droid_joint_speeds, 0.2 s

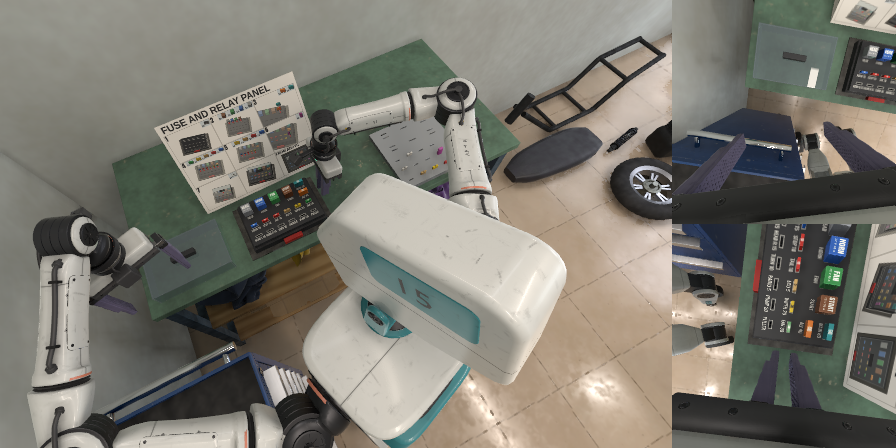R joints 107 46 -107 102 -78 77 -18, 475 -198 930, 4 9 -99, 95 -32 1, 17. L joints 124 47 -100 86 113 -106 40, 468 283 1116, 0 0 -100, 0 -100 0, 128. Torso joints 334. Base. Camera 25 133 1822, 34 -27 -90, -71 -70 -5

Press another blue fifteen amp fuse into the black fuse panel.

[0.07, 0.70, -0.02, 0.34, -0.09, 0.14, -0.32, 0.87, 0.00, 0.01, 0.00, 0.00, 0.00, 0.00, 0.00, 0.00, 0.000, 0.000, 0.000, 0.00]
